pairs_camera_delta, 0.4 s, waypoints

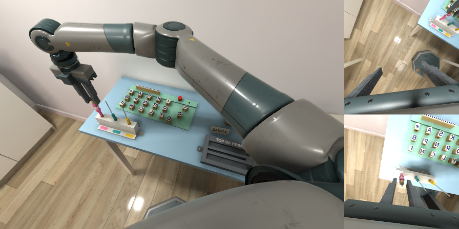R -335 -59 604, 0 60 80, 98 18 -13, 32. L -554 55 261, 0 60 80, 94 -28 21, 128. Base. Camera 633, 0 -60 -80

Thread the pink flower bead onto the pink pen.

R: position x=+42 y=-40 z=-52 rotation rx=+0.1 ry=+0.0 rz=+0.0 | L: position x=+0 y=+0 z=+0 rotation rx=+0.0 ry=+0.0 rz=+0.1 | base forward=+0 left=+0 turn_left=+0.0
